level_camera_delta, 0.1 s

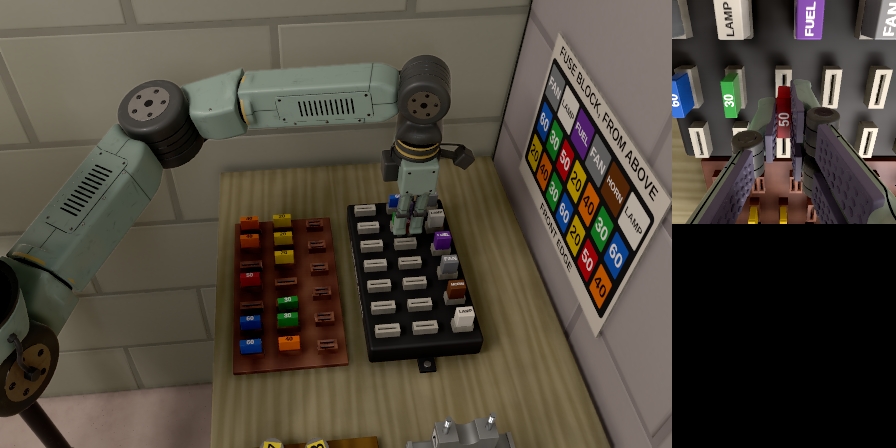R 117 721 689, -1 100 0, 10 0 -100, 8. Base. Camera 823, 0 73 69, 100 -1 0

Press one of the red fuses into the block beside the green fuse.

R501500500500500500492
